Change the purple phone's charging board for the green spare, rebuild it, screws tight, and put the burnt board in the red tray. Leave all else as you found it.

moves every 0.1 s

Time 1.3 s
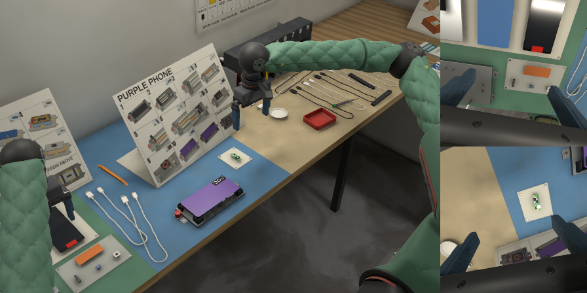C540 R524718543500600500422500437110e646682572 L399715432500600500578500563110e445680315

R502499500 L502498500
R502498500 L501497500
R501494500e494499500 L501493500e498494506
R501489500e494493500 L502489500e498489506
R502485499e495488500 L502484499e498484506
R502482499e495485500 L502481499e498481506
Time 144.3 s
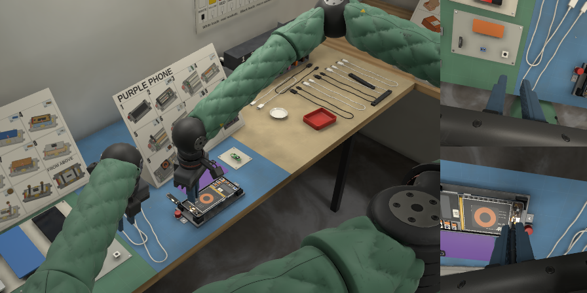C540 R482733474500600500448500415008e579631542 L443717438489599511573500569021e449643307

R502498501500557500500 Le498501504
R503498501500558501500
R503498501500557501500
R503499500499557501500
R502498500499557500500e495499495
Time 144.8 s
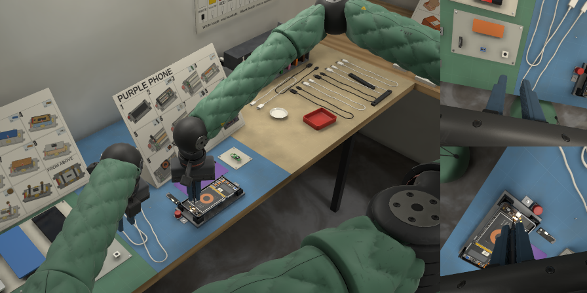C540 R482733475500600500400500501008e579628542 L443717438489599511573500569021e449643307

R503498499500557500500
R502498499500557500500
R503498498500557500500
R503499499500556500500
R502499499500558500500e494496494 L502498500
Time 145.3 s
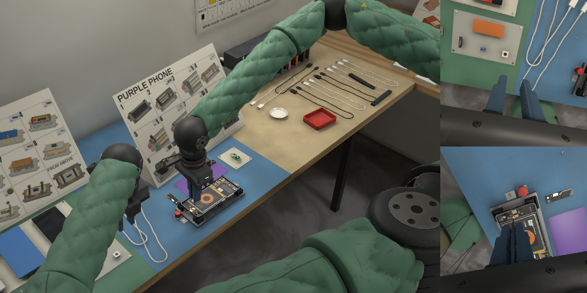C540 R483733474500600500448500585008e578625540 L443717438489599511573500569021e449644307

R501498499500558501500
R501498498500557500500
R502499498500557500500
R501498499500558500500
R501498499500557500500e492496492
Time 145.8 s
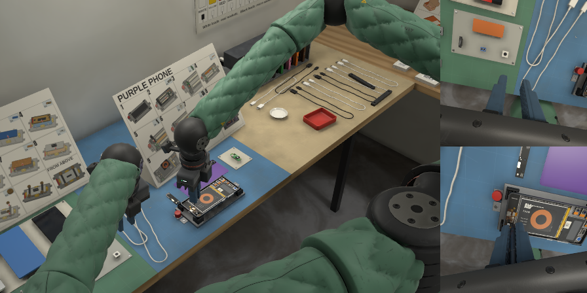C540 R483733474500600500546500589008e577620538 L443717438489599511573500569021e449644307

R501498499500558500500
R500498499500557500500
R500499499500556500500
R500498499500557500500e490495489
R500498500500558500500
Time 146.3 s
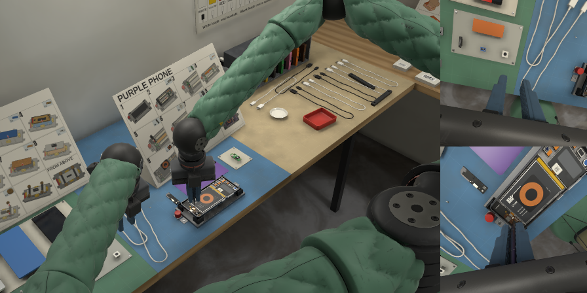C540 R482733474500600500600500507008e575615535 L443717438489599511573500569021e449644307

R500498500500556500500
R501498500500538500500
R502498500500518500500
R502499500
hold
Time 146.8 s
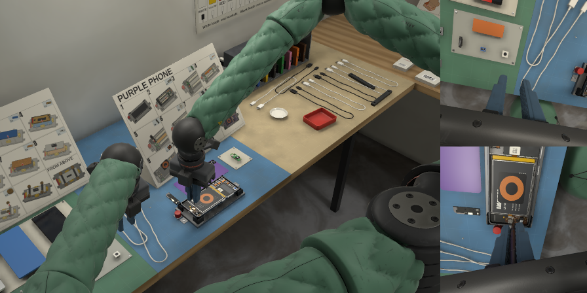C540 R482733474500600500588500452008e573611533 L443717438489599511573500569021e449644307

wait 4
R501499500
hold
hold
R501499500
hold
